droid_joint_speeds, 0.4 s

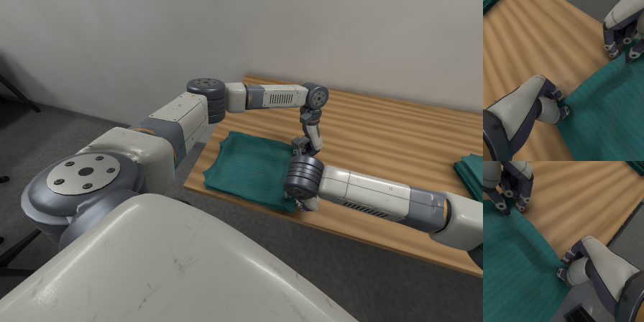R joints 77 7 -101 108 59 -93 158, 398 77 18, -10 38 -92, 62 -70 -36, 0, tips 16 36 123, 17 55 123, 7 45 63, -10 43 56, -22 42 51. L joints 72 28 -83 68 97 -80 -39, 561 142 16, -31 31 -90, -11 93 36, 0, tips 16 -39 122, 16 -56 123, 6 -44 67, -10 -40 59, -21 -39 54. Torso joints 659. Base. Head 39 54. Camera 107 45 560, 46 37 -81, 63 -78 0

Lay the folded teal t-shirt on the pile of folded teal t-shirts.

[-0.01, 0.01, 0.01, 0.00, 0.00, 0.02, 0.00, 1.00, -0.002, 0.001, -0.002, 0.000, -0.007, -0.002, 0.000, 0.002, -0.003, 0.000, 0.000, 0.000, 0.000, 0.000, 0.000, 0.01, -0.03, -0.01, -0.04, -0.01, -0.04, 0.02, 1.00, -0.001, -0.007, -0.002, 0.002, 0.005, -0.002, 0.000, -0.003, -0.008, -0.001, -0.004, -0.007, -0.002, -0.005, -0.005, 0.000, 0.000, 0.000, 0.000, 0.00, 0.00]
